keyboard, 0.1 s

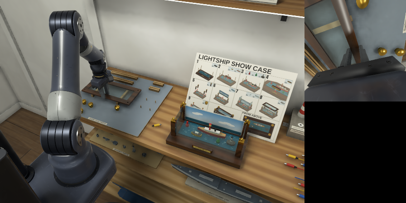R -300 834 1032, 0 100 0, -46 0 -89, 25. Base. Camera 877, -4 66 75, 100 6 0

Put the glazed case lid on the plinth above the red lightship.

> r10 s1 x25
